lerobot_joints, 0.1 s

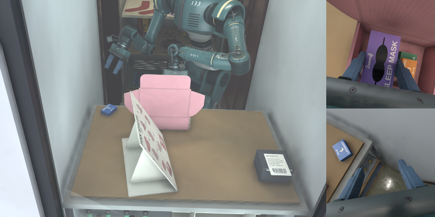R joints 17 7 -22 118 -1 -99 24, 489 -146 952, 58 -1 -82, -1 -100 0, 67. L joints 71 49 -90 126 49 -102 127, 401 237 944, 30 35 -89, 77 -64 1, 57. Torso joints 455. Base. Camera 1325 1147 1769, -56 -60 -57, -75 66 4
{"right_j1.pos": 17.4, "right_j2.pos": 7.4, "right_j3.pos": -22.0, "right_j4.pos": 118.3, "right_j5.pos": -0.5, "right_j6.pos": -99.3, "right_j7.pos": 23.5, "right_grip.pos": 61, "left_j1.pos": 71.0, "left_j2.pos": 49.3, "left_j3.pos": -90.4, "left_j4.pos": 125.9, "left_j5.pos": 49.1, "left_j6.pos": -102.0, "left_j7.pos": 126.6, "left_grip.pos": 51, "t1.pos": 454.7, "forward.pos": 0.0, "left.pos": 0.0, "turn_left.pos": 0.0}

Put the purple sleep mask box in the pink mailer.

{"right_j1.pos": 17.3, "right_j2.pos": 7.4, "right_j3.pos": -22.0, "right_j4.pos": 118.4, "right_j5.pos": -0.5, "right_j6.pos": -99.3, "right_j7.pos": 23.5, "right_grip.pos": 61, "left_j1.pos": 70.0, "left_j2.pos": 48.3, "left_j3.pos": -91.9, "left_j4.pos": 124.3, "left_j5.pos": 45.4, "left_j6.pos": -101.6, "left_j7.pos": 126.7, "left_grip.pos": 49, "t1.pos": 454.8, "forward.pos": 0.0, "left.pos": 0.0, "turn_left.pos": 0.0}
